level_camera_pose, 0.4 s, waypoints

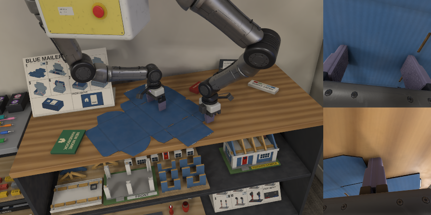R 146 812 1029, 0 100 -1, 47 0 -88, 0. L -100 809 1188, 0 100 0, -57 0 82, 94. Base. Camera 824, -5 58 82, 100 9 0
R537703507500600499547500412000 L475702547500600500443500582094 B500500500

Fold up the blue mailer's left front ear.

R536702509500600500547500412000 L475704547
